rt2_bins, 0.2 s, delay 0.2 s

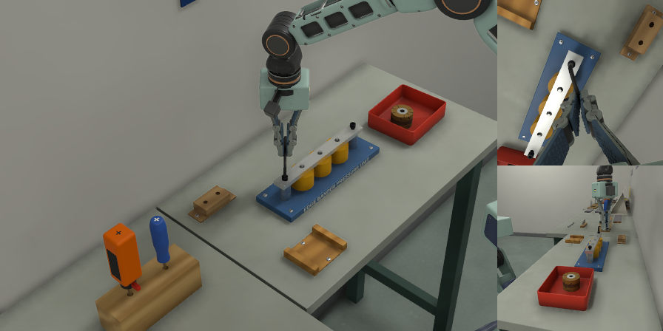R 470 375 113, 6 -3 -100, 50 87 1, 4. Base. Camera -704 1002 1199, 69 -32 -65, -45 -89 -4

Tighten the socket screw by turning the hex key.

0 124 124 128 129 126 102 255 128 128 128
